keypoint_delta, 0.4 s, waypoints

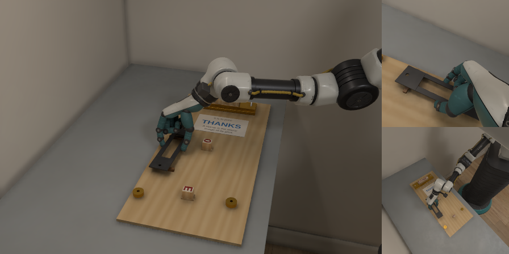R -38 621 905, -10 95 -30, -95 0 31, 27, tips 16 18 125, 15 75 125, 6 44 65, -10 41 58, -21 40 53. Base. Camera 654, 1 53 85, 100 -1 0

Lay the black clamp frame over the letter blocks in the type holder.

R554477561454501508495501522t500517497i501483497m500501498r499502498l500501498 B500500500
